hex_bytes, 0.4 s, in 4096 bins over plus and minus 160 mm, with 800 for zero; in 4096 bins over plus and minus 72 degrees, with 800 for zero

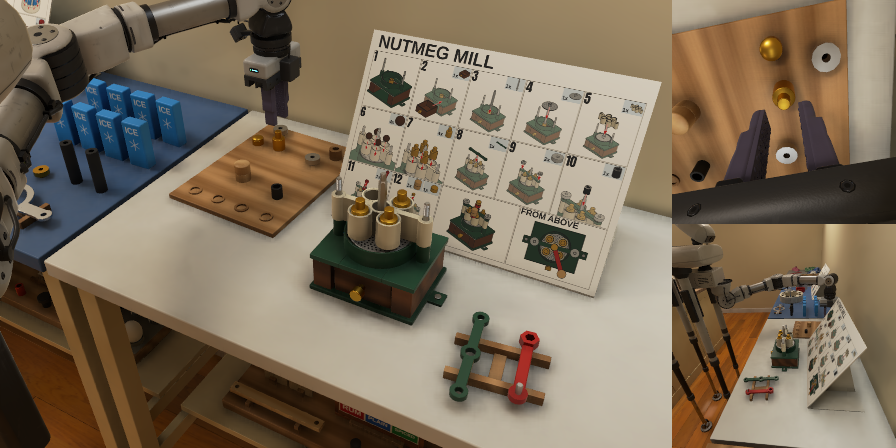R -115 563 1086, 0 100 0, 49 0 87, 26. Base. Camera 645, -1 60 80, 100 1 0

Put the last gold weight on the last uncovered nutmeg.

7FD80B8F6800800800C40800800800
